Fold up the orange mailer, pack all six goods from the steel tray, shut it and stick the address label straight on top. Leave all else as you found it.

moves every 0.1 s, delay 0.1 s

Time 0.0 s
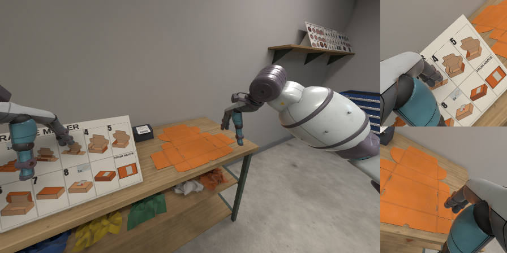C525 R549566374500600500480500598119t521486652i530630654m506630655e641569300 L406554322501600501519500402119t521514652i530370654m506370654e345574238 E488525

hold
E509500
E532501
E565502
E598502
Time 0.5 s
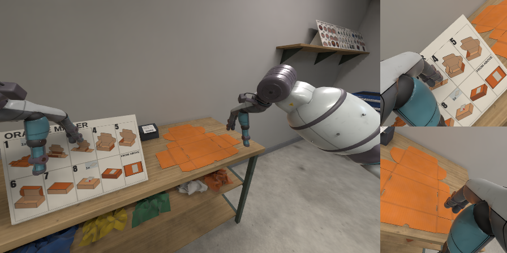C525 R565566368500600500492500600119t521486652i530630654m506630655e649569283 L417554333501600501508500400119t521514652i530370654m506370654e347574255 E495525

E623503
E636503
E635503
E620503
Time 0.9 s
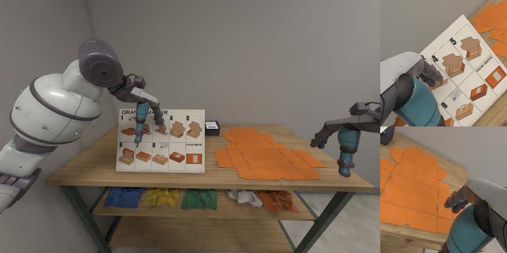C526 R631566313500600500545500589119t521486652i530630654m506630655e657569198 L486554361501600500455500411119t521514652i530370654m506370654e386574332 E526526

E592502
E555501
hold
hold
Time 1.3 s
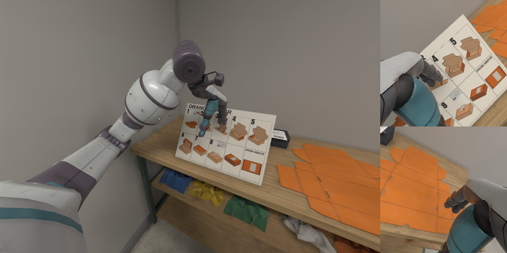C526 R652566269500600500571500571119t521486652i530630654m506630655e641569151 L529554359501600500429500429119t521514652i530370654m506370654e424574362 E544526

hold
hold
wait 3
R500497500 L500497500
R500492500e500489498 L500492500e501494499
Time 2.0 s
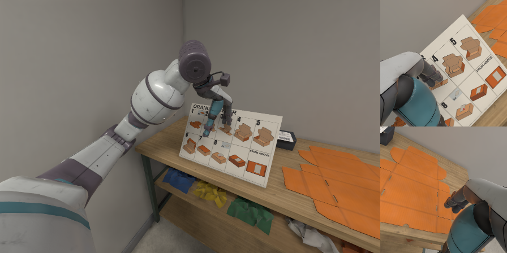C526 R652565268500600500571500570119t521486652i530630654m506630655e640569150 L530553359501600500429500430119t521514652i530370654m506370654e426574363 E545526

R500486500e499482497 L500486500e500488498
R500480499e499478497 L499481499e500483498
R499478499e499477498 L499478499e501481499
R500474500e499474499 L500474500e503478499
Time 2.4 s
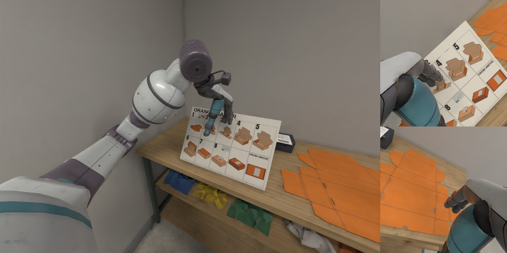C526 R653565269500600500571500570119t521486652i530630654m506630655e641567150 L531553360501600500429501430119t521514652i530370654m506370654e428574364 E545526

R500472500e499473499 L500472500e503476500
R500473500501500499500e499474499 L500474500501500500500e502477499
R500476500e499476498 L500477500e500479498
R500478500e498477499 L500478500500500499500e499479498
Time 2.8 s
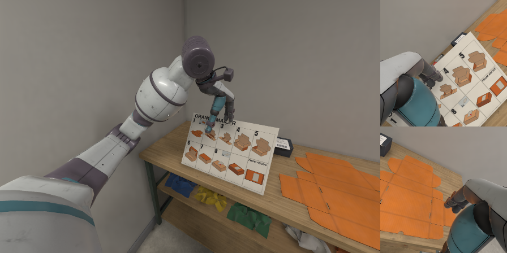C526 R655563270501600501571499570119t521486652i530630654m506630655e642565152 L533551362501600501429501430119t521514652i530370654m506370654e431574365 E545526

R500480500e498477498 L500479500e498480498
R500479500e498477499 L500479500e500480498
R500479500e498477498 L500479500e499479498
R500478500e498476498 L500478500e499478498
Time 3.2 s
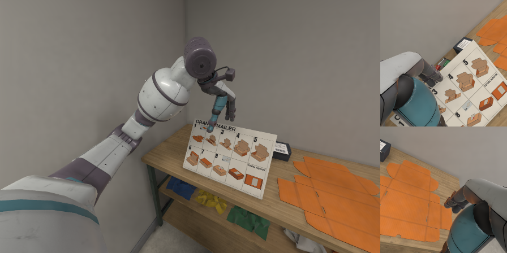C526 R657563272501600501571498570119t521486652i530630654m506630655e643565153 L534551363502600500429501430119t521514652i530370654m506370654e432574366 E545526

R499479500e498477498 L499479500e498479497
R499478500e497476498 L499479500e498478497
R500478500e497476497 L500478499501500500500e498477497
R500479500e496476497 L500479499e497478496
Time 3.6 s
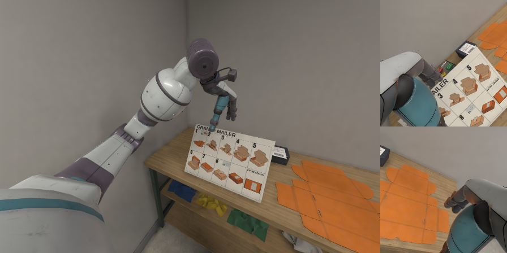C526 R659563275501600501571498570119t521486652i530630654m506630655e645564155 L537552366502600501429502430119t521514652i530370654m506370654e434575367 E545526

R500478499e496475496 L500479499e496477495
R500477500e495473496 L500478500e496476495
R499477500e495472496 L500477500e496476494
R499479500e494473495 L500478500e495476493
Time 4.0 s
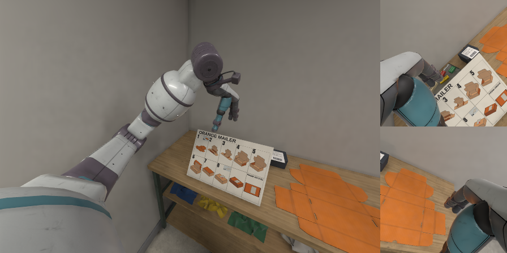C526 R663565278501600501571499570119t521486652i530630654m506630655e647564157 L540554370502600501429502430119t521514652i530370654m506370654e436576369 E545526

R500480500e493472495 L500480500e495476492
R500483500e492473495 L500483500e493478491
R501488500e491476494 L500488501e492480490
R501496501e493484496 L501494501499500500500e495488492
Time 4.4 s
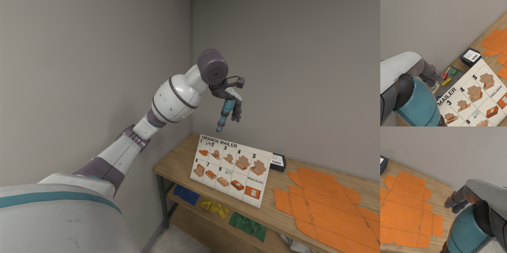C526 R669570284501600501571499570119t521486652i530630654m506630655e649565161 L546558376502600501429502430119t521514652i530370654m506370654e440578371 E545526

R501502501500500501500e497493498 L501501501499500501500e499497496
R501506501499500501500 L502505501
hold
hold
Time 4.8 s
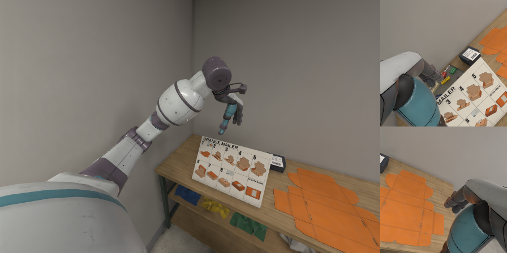C526 R670574286500600499571500570119t521486652i530630654m506630655e649565162 L548562377500600500429500430119t521514652i530370654m506370654e441580371 E545526

hold
L498498499
E491502
E469506
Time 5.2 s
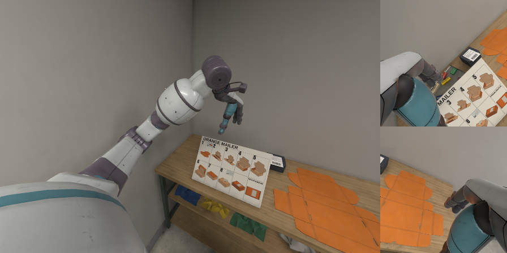C526 R670573287500600500571500571119t521486652i530630654m506630655e650565163 L547561377501600500429501429119t521514652i530370654m506370654e440580371 E545526

E437512
E403518
E377522
E362525
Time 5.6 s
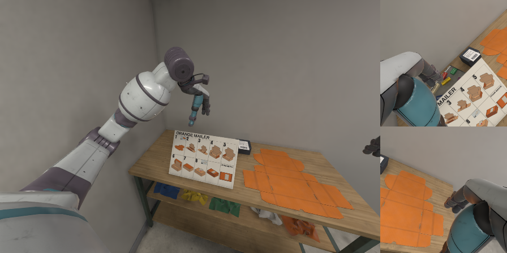C531 R629571351500600500535500594119t521486652i530630654m506630655e663563230 L480559383501600500465500406119t521514652i530370654m506370654e385578333 E520531

E361526
E373524
E397519
E431512
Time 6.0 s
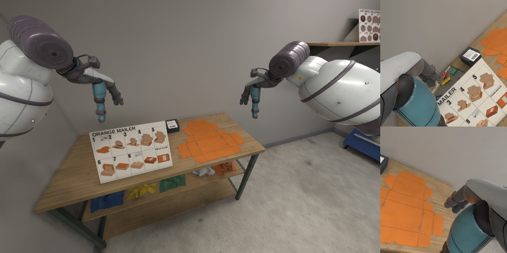C536 R556569397500600500487500599119t521486652i530630654m506630655e642561305 L409557355500600501512501401119t521514652i530370654m506370654e349576266 E492536

hold
hold
hold
hold
